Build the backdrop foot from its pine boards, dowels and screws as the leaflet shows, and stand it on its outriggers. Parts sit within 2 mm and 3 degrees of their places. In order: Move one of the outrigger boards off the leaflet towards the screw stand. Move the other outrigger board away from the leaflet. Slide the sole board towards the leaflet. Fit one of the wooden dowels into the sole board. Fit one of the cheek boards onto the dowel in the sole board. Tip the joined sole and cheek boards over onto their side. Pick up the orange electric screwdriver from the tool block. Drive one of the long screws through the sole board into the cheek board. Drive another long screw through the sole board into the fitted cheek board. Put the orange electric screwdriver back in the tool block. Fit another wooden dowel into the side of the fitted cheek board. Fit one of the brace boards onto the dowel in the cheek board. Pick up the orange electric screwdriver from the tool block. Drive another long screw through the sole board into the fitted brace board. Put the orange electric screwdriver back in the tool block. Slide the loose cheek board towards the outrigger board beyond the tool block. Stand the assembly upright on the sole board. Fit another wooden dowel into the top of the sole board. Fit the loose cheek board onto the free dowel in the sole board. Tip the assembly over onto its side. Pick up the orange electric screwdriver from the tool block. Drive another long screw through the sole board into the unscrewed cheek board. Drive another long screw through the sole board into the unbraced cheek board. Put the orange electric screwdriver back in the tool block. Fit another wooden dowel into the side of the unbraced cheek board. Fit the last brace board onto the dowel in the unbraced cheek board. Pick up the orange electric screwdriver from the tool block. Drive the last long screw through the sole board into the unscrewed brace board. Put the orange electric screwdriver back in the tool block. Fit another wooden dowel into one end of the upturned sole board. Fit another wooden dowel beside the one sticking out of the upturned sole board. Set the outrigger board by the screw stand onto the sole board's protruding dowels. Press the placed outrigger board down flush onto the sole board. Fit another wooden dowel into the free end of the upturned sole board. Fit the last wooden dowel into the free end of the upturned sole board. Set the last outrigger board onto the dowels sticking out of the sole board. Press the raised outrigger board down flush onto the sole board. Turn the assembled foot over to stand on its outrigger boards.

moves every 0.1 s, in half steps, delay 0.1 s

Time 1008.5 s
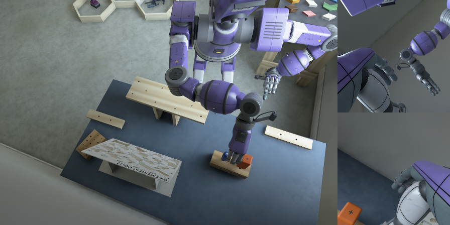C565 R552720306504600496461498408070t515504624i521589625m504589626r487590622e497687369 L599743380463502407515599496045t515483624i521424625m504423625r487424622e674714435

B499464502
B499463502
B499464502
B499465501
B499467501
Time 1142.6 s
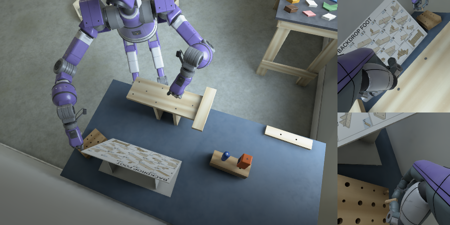C565 R362780335476597491536500407000t517536606i519554608m507545563r490543556e340741432 L494739382501600501565499576000t541418587i521457564m505460564r490463559e531740448

R558470547498484501500
R565468557498482501500
R571466559498480501500t502505498
R571464559498480501500
R570464558499480503500
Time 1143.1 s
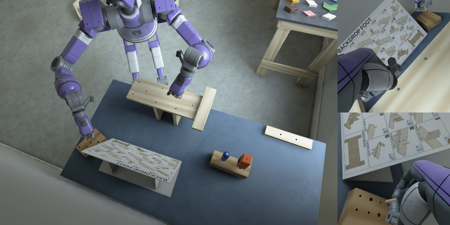C565 R379771349476596484551498414000t518536606i519554608m507545563r490543556e335741437 L494739382501600501565499576000t541418587i521457564m505460564r490463559e531740448

R571464559499478503500
R570464558498480501500e500488494
R567464556498480501500
R568464558498480501500
R570464558498480501500
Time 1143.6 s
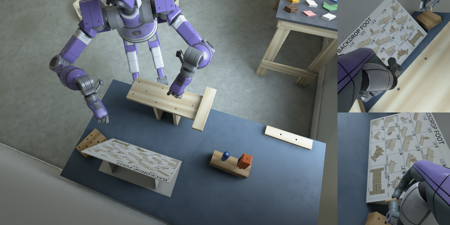C565 R396762364478595477565497424000t518536606i519554608m507545563r490543556e335739436 L494739382501600501565499576000t541418587i521457564m505460564r490463559e531740448

R572464559499480503500
R570464558499480503500
R571464559498478501500
R567466556498480501500
R567464556499480503500
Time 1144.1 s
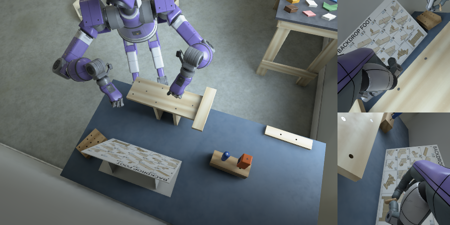C565 R418751381482594470580497440000t518536606i519554608m507545563r490543556e344738428 L494739382501600501565499576000t541418587i521457564m505460564r490463559e531740448

R564468553499482503500
R558478549498484501500
R541500536500488500500
R527518522500492500500
R512530510500496500500
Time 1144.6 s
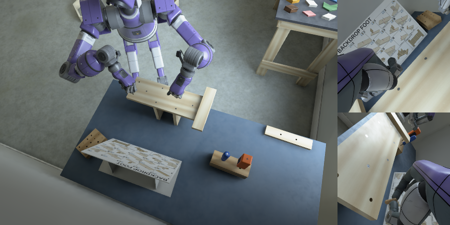C565 R432746393485593466588497452000t518536606i519554608m507545563r490543556e353737422 L494739382501600501565499576000t541418587i521457564m505460564r490463559e531740448

R503532503
R500524500
R499512498
R500506500
hold
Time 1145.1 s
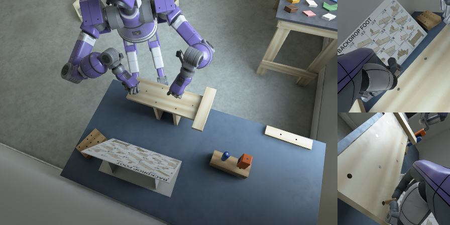C565 R434752394485593466588497453000t518536606i519554608m507545563r490543556e353741424 L494739382501600501565499576000t541418587i521457564m505460564r490463559e531740448

R500500500
hold
hold
R499500498503500501500
hold
R501500497503498501500
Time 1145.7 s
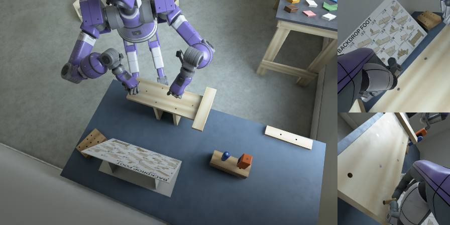C565 R433752394485593467588498453000t518536606i519554608m507545563r490543556e353741424 L494739382501600501565499576000t541418587i521457564m505460564r490463559e531740448

R501500497503498501500
R499500498
hold
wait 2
R500502500502500499500
R500504500
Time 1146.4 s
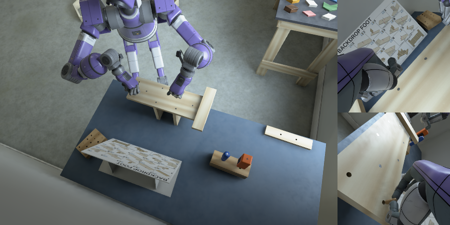C565 R433752394485594468589499454000t518536606i519554608m507545563r490543556e353741423 L494739382501600501565499576000t541418587i521457564m505460564r490463559e531740448

R501506502
R501508502
R500508500
R500508500
R500508500
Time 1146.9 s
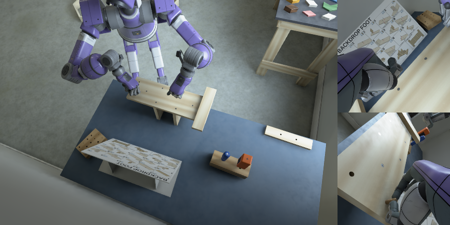C565 R434754394485594469589499454000t518536606i519554608m507545563r490543556e353742424 L494739382501600501565499576000t541418587i521457564m505460564r490463559e531740448

R502508499
R502508499 L500500500
hold
R500506500
hold
hold
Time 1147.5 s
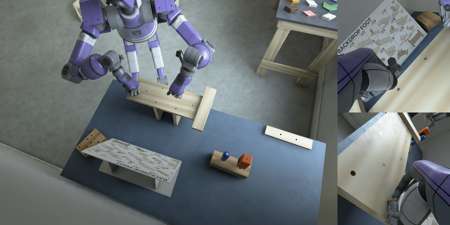C565 R434755394485594469589499454000t518535606i519555608m507545563r490543556e352742424 L494739382501600501565499576000t541418587i521457564m505460564r490463559e531740448

R500504500t500503499i500497499
Rt500501500i500499500
R500502500t500499500i500501500
R500500500t500498500i500502500
Rt501497500i500502499
R500496500t501497501i500503500
R500484500t500493501i499509500m500499504r500499504
R500472500t499496500m500500506r500499505e505478490
R500462500m500500506r500499506
